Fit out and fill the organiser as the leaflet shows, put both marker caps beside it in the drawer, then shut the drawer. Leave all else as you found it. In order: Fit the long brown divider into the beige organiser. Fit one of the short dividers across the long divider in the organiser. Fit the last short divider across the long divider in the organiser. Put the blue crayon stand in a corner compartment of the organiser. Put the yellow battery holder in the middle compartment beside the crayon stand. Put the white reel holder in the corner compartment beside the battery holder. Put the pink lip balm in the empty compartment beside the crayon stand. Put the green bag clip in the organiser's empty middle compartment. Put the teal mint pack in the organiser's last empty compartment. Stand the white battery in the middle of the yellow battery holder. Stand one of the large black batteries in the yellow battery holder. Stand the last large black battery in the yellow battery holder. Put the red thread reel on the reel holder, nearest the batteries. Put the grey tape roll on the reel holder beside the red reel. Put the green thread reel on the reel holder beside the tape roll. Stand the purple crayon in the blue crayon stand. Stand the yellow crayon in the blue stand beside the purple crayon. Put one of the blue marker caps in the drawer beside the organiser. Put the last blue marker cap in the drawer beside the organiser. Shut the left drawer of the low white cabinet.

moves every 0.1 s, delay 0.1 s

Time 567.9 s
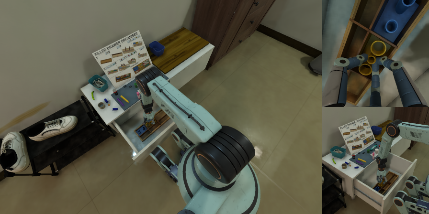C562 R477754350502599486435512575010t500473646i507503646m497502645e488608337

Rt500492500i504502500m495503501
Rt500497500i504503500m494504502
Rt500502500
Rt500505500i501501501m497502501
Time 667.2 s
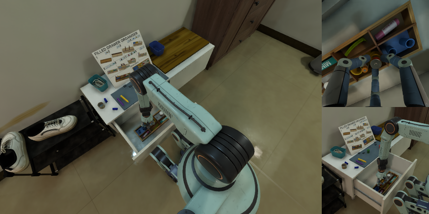C562 R473748342498599489405502531030t500477646i520511646m481511646e484601335

R500469500
R500458500i501500500
R500451500
R500448500
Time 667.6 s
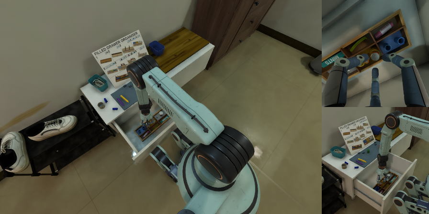C562 R473736342498599489405501531038t500473646i523514646m477513646e484588335

R500449500
R500449500499499499500
R500449500
R501448502500500499500
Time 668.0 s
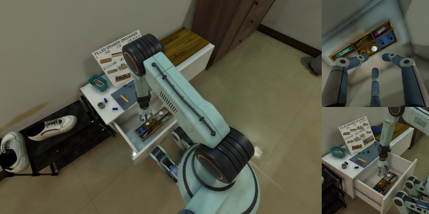C562 R472716342498599489405501531038t500473646i523513646m477513646e487567331

R502449507
R504452514499500498500
R507458525
R510466534
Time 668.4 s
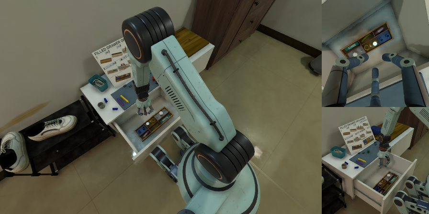C562 R474691345499599489405503530038t500473646i524513646m477513646e493548325

R512475542
R513483546
R515489548500499499500
R515495549
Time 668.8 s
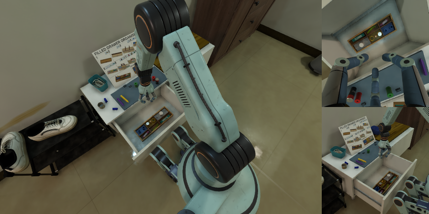C562 R479679362500599488405504530038t500473646i524513646m477513646e501544327

R515499550500500499500
R514500548
R514500548
R514501547
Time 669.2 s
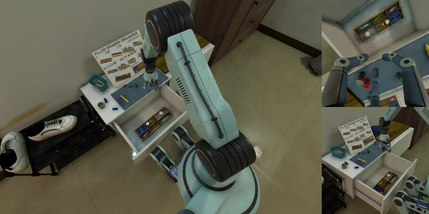C562 R485677383501599488405505530038t500473646i524513646m477513646e506551336

R514502546501500499500
R513503541
R509505531
R506506519
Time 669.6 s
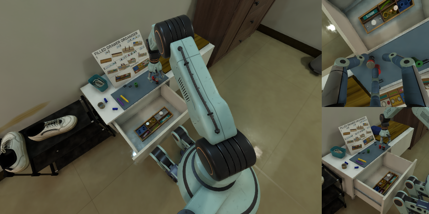C562 R492678403502599488405506530038t500473646i524513646m477513646e510563344

R503503509
hold
hold
hold
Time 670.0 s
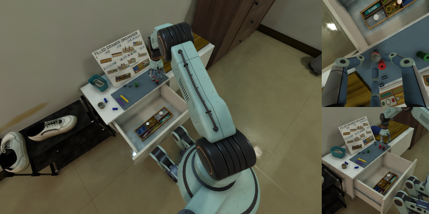C562 R493679408502599488405506530038t500473646i524513646m477513646e511568347

hold
R500508500
R500515499
R500517499
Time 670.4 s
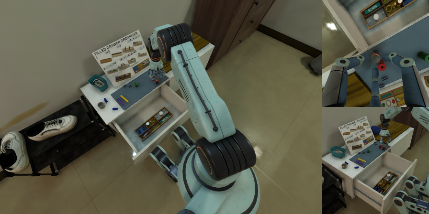C562 R493681408502599488405506530038t500473646i524513646m477513646e511569347

R500514500
R500508500
R500503500
hold
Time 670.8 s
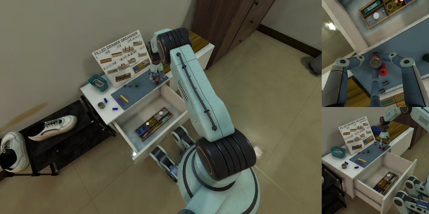C562 R493686408502599488405506530038t500473646i524513646m477513646e511573348

hold
R500501500t500505500i496498500m504498500
hold
R500501500t500505500
Rt500505500i496498500m504498500
